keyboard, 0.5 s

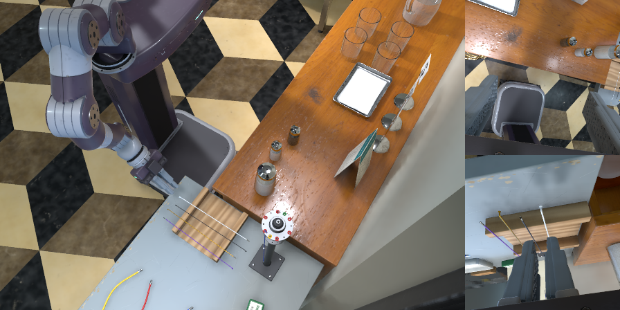R -206 1096 446, 59 71 -39, 55 0 83, 12. L 170 727 885, 12 91 -39, -49 -28 -82, 94. Base. Camera 1170, -2 89 45, 100 2 0

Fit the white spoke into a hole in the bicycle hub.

R> d16 f36 s8
